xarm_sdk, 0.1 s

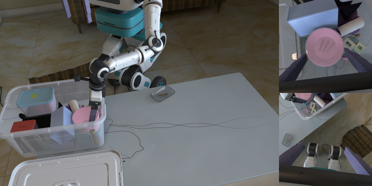R 372 18 470, 0 0 -100, 0 -100 0, 128. L 627 243 141, 21 -23 -95, -75 -66 0, 123. Camera 1122 888 945, -61 -44 -67, -54 84 -6
right.set_servo_cartesian([372.0, 18.4, 469.9, -179.9, -0.1, 0.0])
right.set_gripper_position(850)
left.set_servo_cartesian([627.0, 242.5, 141.0, -179.8, -18.3, -48.9])
left.set_gripper_position(816)

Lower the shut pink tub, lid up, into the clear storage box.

right.set_servo_cartesian([372.3, 18.4, 469.8, -179.9, 0.0, 0.0])
left.set_servo_cartesian([627.0, 242.6, 139.1, -180.0, -18.1, -48.8])
left.set_gripper_position(850)
